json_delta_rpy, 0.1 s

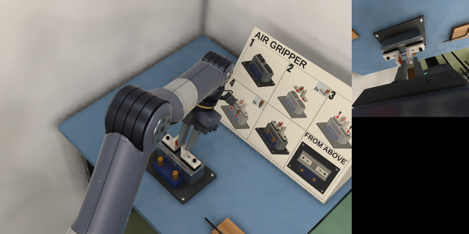R 533 53 936, -39 8 -92, -23 -97 1, 19. Base. Camera -84 -328 1915, 53 35 -77, 56 -83 1

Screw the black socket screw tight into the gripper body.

{"arm": {"position": {"x": -0.7, "y": -3.8, "z": 3.7}, "rotation": {"roll": -0.5, "pitch": -2.4, "yaw": 0.0}}}
